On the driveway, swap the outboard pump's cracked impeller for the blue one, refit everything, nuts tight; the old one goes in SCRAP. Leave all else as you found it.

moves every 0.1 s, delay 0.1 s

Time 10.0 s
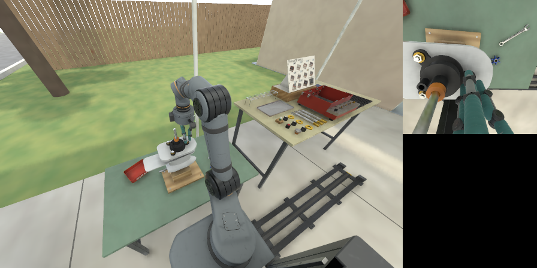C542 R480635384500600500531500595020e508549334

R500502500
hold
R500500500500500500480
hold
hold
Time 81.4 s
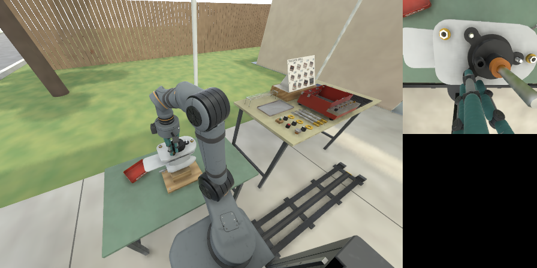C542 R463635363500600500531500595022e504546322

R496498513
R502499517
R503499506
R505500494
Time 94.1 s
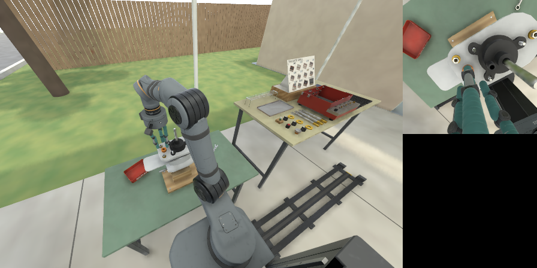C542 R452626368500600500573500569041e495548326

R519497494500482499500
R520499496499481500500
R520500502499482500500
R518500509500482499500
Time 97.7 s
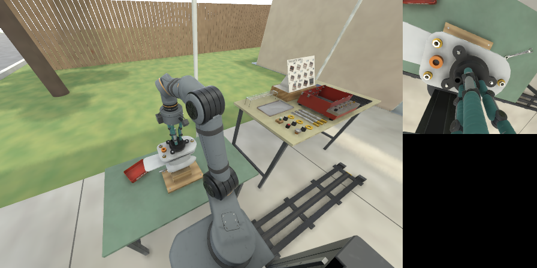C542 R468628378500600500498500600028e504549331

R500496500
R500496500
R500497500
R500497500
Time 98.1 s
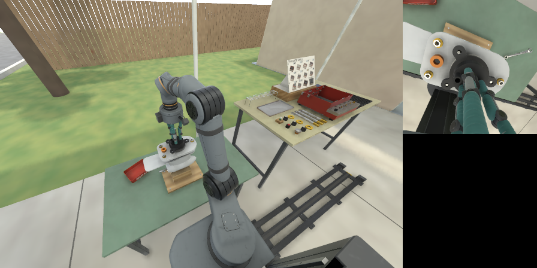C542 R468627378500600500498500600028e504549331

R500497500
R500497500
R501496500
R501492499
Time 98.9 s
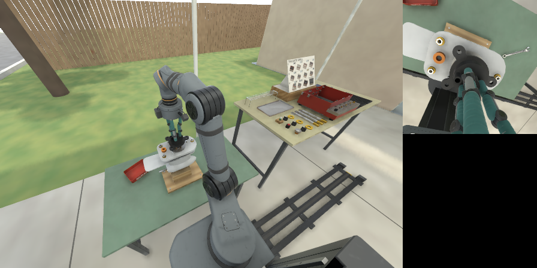C542 R468618378500600500498500600028e503549331

R500482500
R500491500
R500498500
hold
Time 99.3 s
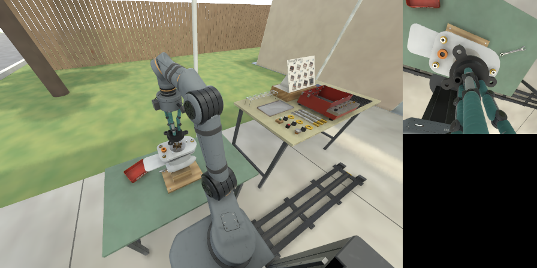C542 R468611378500600500498500600028e503549331

hold
R500495500
R500489500
R500482500
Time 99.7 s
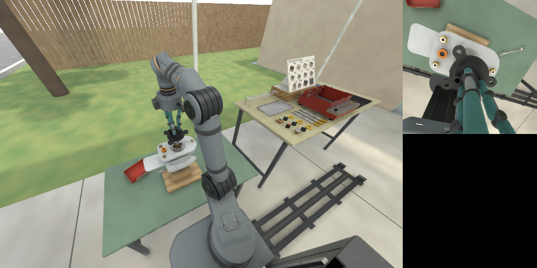C542 R468609378500600500498500600028e502549332

R500477500
R500480500
R500487500
R500493500
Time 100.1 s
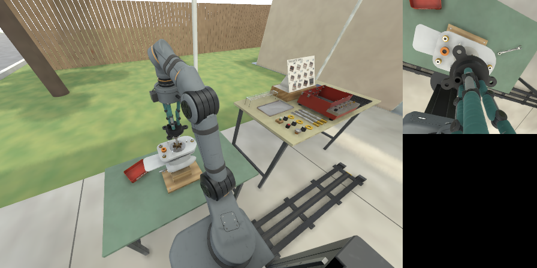C542 R468601378500600500498500600028e500550334

hold
hold
hold
R500503499
R500506499
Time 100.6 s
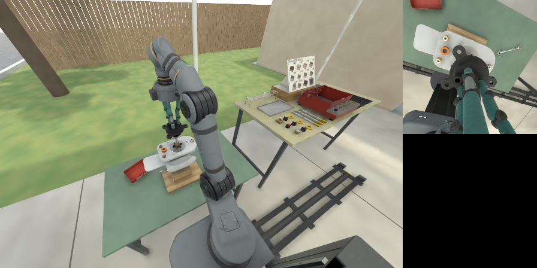C542 R468601378500600500498500600028e500550334

R501509500
R501510500
R500511500
R500512500
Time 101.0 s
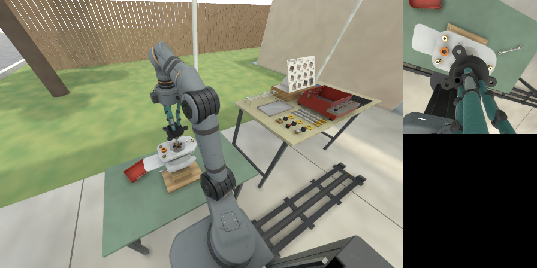C542 R468606378500600500498500600028e501549332

R500517500
R500521500
R500520500
R500515499
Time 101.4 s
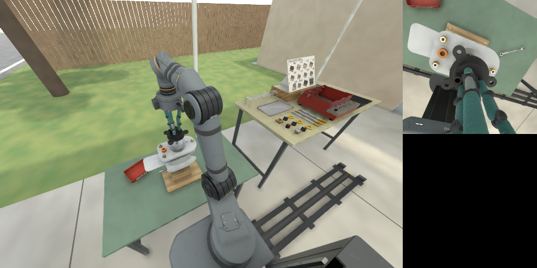C542 R468613378500600500498500600028e503549331

R500507499
hold
hold
hold
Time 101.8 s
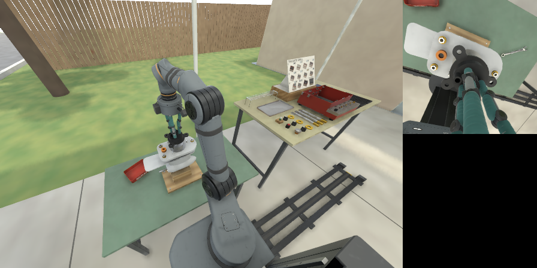C542 R468616378500600500498500600028e503549331

hold
hold
hold
R500499500
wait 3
R500493500
R500484500
R501471500
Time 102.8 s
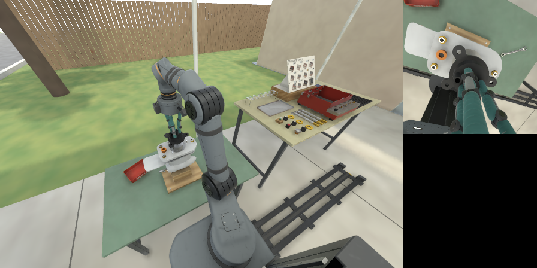C542 R468612378500600500498500600028e503549331

R500461500
R497460496
R495464492499500499500
R488470484499500499500
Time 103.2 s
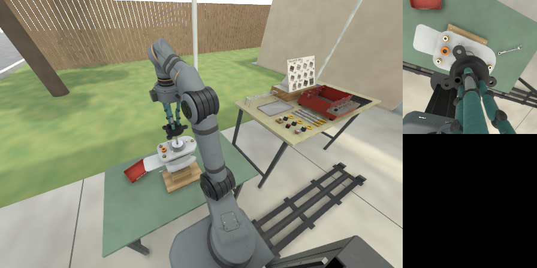C542 R467598377500600500498500600028e497551335

R475483472500500500500
R467495462
R465507458
R465517461
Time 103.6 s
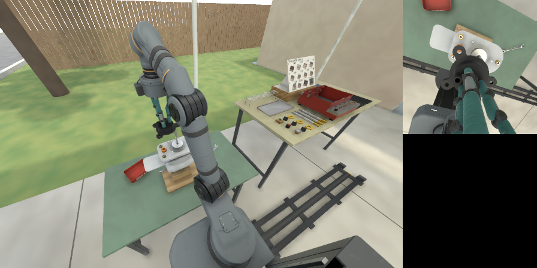C542 R456591364501600501498499600028e490549327

R466524465499500501500e497494476
R466528466
R466530467
R468532469
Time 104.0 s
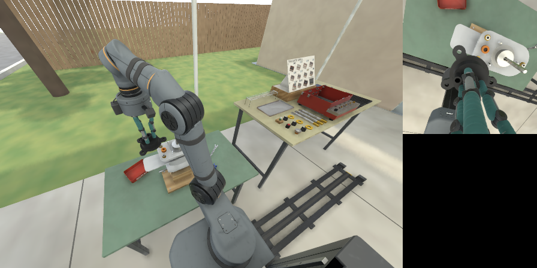C542 R440604347501600500498500600028e488548318

R469534471
R469536471
R470537472
R471539473
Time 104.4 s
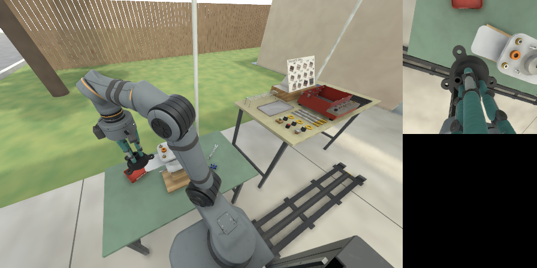C542 R428618336501600500498500600028e481548313

R473541476
R476544479
R479547481499500501500
R482549484
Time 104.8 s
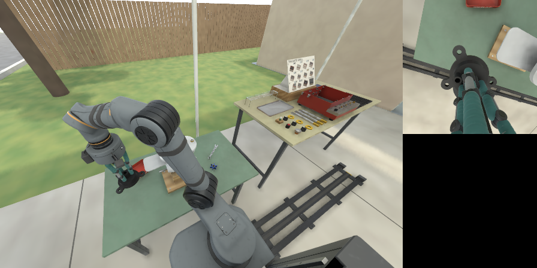C542 R417637325501600500498500600028e471551311

R486551489
R491553493
R496555498
R500555502
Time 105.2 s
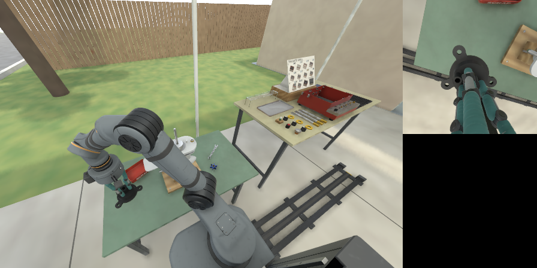C542 R412663321501600500498500600028e460557312

R503554505
R504554506
R504554506500500501500
R504552505
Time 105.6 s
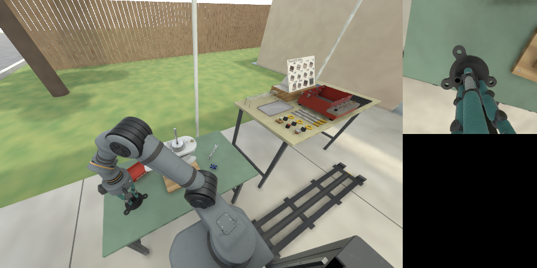C542 R413687322501600500498500600028e450568315

R503546504
R502537503
R501524502
R501515501
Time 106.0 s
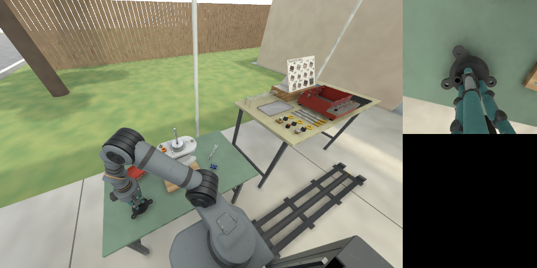C542 R414702323501600500498500600028e443578318

R500510501
R500507500
R500503500
hold
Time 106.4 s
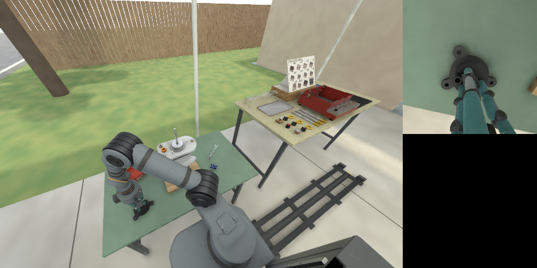C542 R414706323500600500498500600028e441580318

hold
R500501500
R500502500
hold
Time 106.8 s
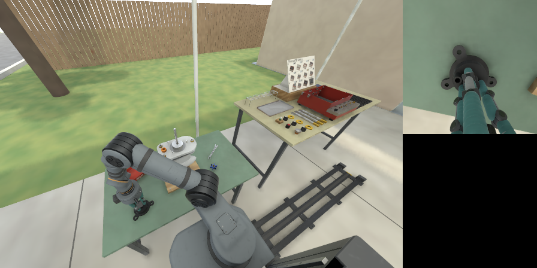C542 R414706323500600500498500600028e441581318

hold
R500501500
R500500500499500500516
hold
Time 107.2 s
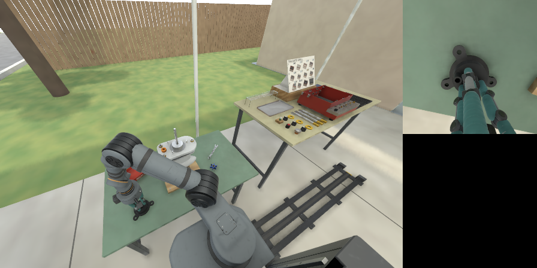C542 R414706323500600500498500600033e441580318

hold
hold
hold
hold
R500493500
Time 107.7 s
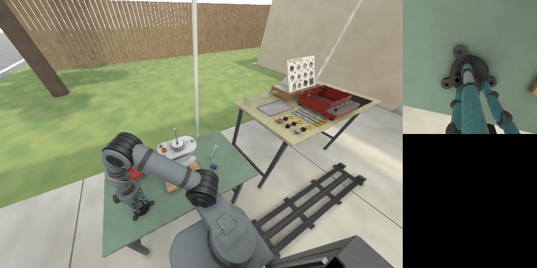C542 R414706323500600500498500600044e441581318

R501484500
R500471501
R500460502500501500500
R500452505500507500500
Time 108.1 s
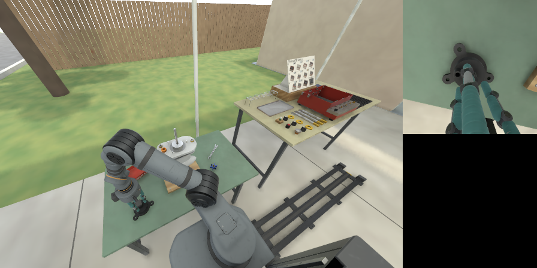C542 R414697324500600500498500600044e447572317

R500448507500514500500
R503447511500517499500
R506447513500517499500
R510449516500517499500
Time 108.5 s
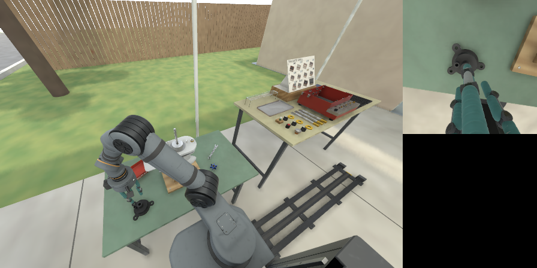C542 R415674327500600500518500598044e459560317

R513449519500517499500
R516451520500517499500
R518452521500517499500
R520453522500518499500
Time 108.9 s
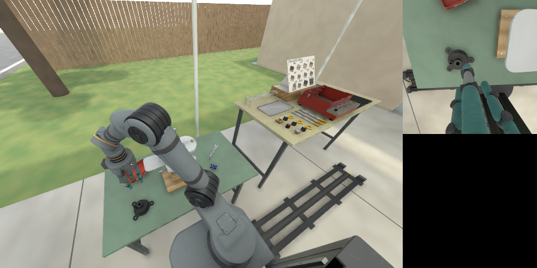C542 R420652335500600500542500591044e472552317

R522455524500519499500
R524459527500519499500
R527463530500519500530
R531473535500519500500
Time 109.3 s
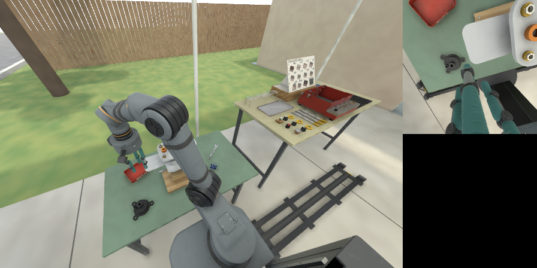C542 R430633346500600500566500575045e483549319

R535483539500519499500
R536495541500518499500
R537505540500516499500
R540508537500513499500
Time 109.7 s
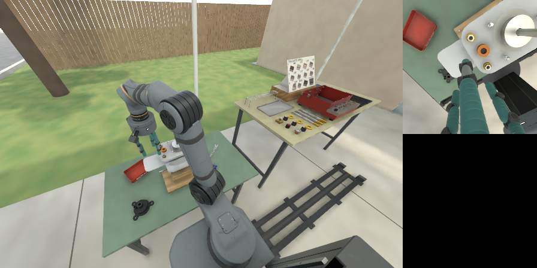C542 R445628362499600500584501555073e491549325

R542507534501509499500
R541505528501505500500
R537505521
R525510512
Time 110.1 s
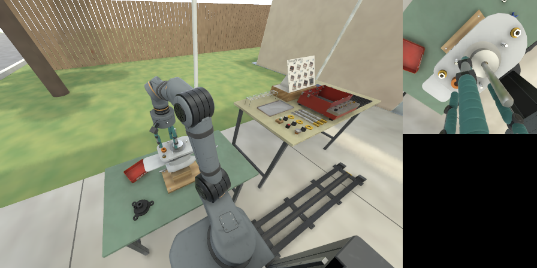C542 R463630376499600500590501544074e500548329

R512516506
R503517502
R500514500
R500508500
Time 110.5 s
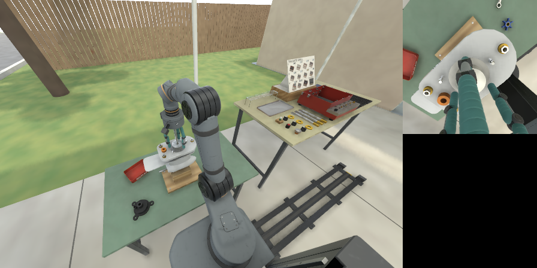C542 R468638378500600500589500545074e501549331

hold
hold
R500500500500500500460
R500500500500500500460
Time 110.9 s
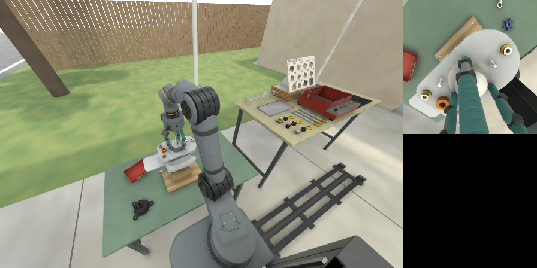C542 R468638378500600500589500545072e500549331

R500500500500500500460
R500500500500500500460
R500500500500500500460
R500500500500500500490
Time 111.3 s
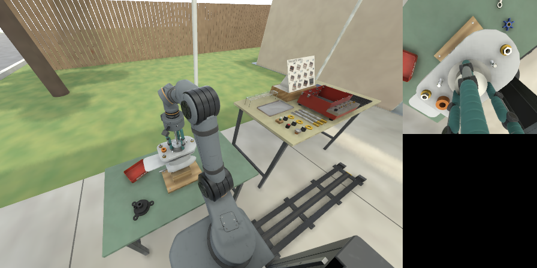C542 R468638378500600500589500545059e500549331

R500500500500500500490
R500500500500500500490
hold
hold
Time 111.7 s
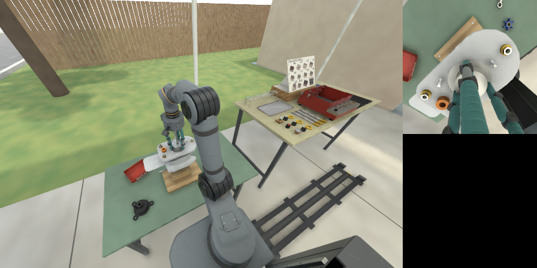C542 R468638378500600500589500545059e500549331

hold
hold
R500494500
R500488500
R500482500
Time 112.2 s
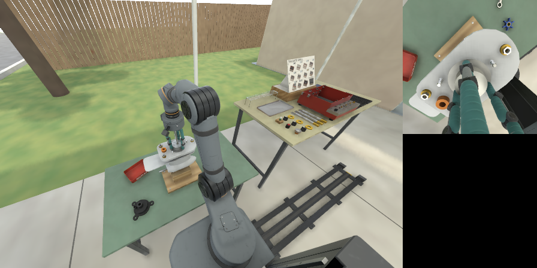C542 R468637378500600500589500545058e501549330

R501477500
R500468500
R500459499
R500451499
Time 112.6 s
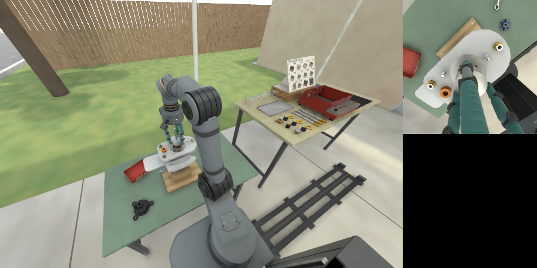C542 R468624378500600500589500545058e502548329

R498449499
R491453495
R480462490
R466481483
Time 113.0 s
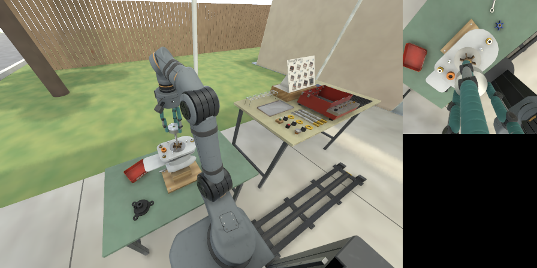C542 R464601376499600500590501544058e496549331

R455499478
R452512476
R455520478
R462531481
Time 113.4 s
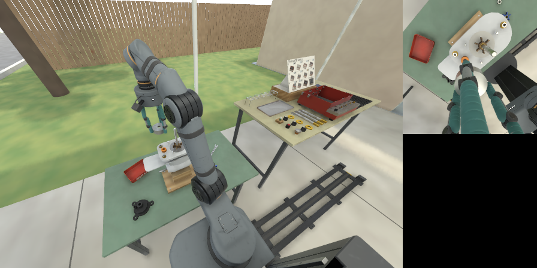C542 R445605367501600500590499545058e485551329

R468539485
R476545489e497501497
R483550492
R491553495
